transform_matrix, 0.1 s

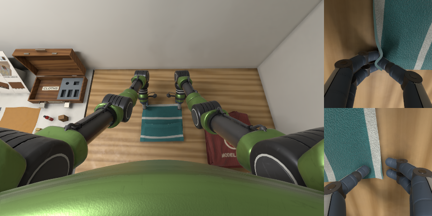R 502 -114 18, -3 0 -100, 100 0 -3, 29, tips 0 -24 145, 12 22 147, -12 22 146. L 492 115 16, -11 -1 -99, -99 1 11, 0, tips 0 7 144, 12 -6 145, -12 -3 146. Base. Head 0 68. Camera 92 0 963, 37 0 -93, 0 -100 0
right matrix: 0.001 1.000 -0.025 0.502 1.000 -0.001 0.004 -0.114 0.004 -0.025 -1.000 0.018; gripper: 0.029; thumb: 0.000 -0.024 0.145; index: 0.012 0.022 0.147; middle: -0.012 0.022 0.146
left matrix: -0.005 -0.994 -0.109 0.492 -1.000 0.006 -0.008 0.115 0.009 0.109 -0.994 0.016; gripper: 0.000; thumb: 0.000 0.007 0.144; index: 0.012 -0.006 0.145; middle: -0.012 -0.003 0.146
base: 0.000 0.000 0.000
head: -0.001 1.185

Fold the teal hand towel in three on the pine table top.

right matrix: 0.001 1.000 -0.024 0.499 1.000 -0.001 0.004 -0.114 0.003 -0.024 -1.000 0.015; gripper: 0.021; thumb: 0.000 -0.020 0.145; index: 0.012 0.017 0.147; middle: -0.012 0.017 0.146
left matrix: -0.005 -0.994 -0.107 0.491 -1.000 0.005 -0.007 0.116 0.008 0.107 -0.994 0.014; thumb: 0.000 -0.019 0.128; index: 0.012 0.014 0.134; middle: -0.012 0.018 0.133
head: -0.003 1.186
